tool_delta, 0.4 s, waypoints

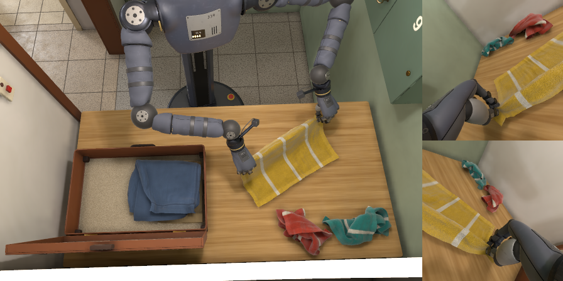R 116 1284 372, 0 100 0, 54 0 -84, 0, tips 17 40 124, 21 55 126, 5 52 126, -12 47 122, -27 49 110. L 437 1284 581, 0 100 0, -55 -1 84, 0, tips 13 -38 125, 22 -50 126, 8 -51 125, -13 -47 121, -28 -49 109. Base. Camera 1402, -2 94 35, 100 2 0

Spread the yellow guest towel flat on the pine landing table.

R500463520510500500500t505541475i498473486m499486492r500500500l500501500 L500537519490500500501t508454472i496527486m496513493r500499500l500500500 B500500500
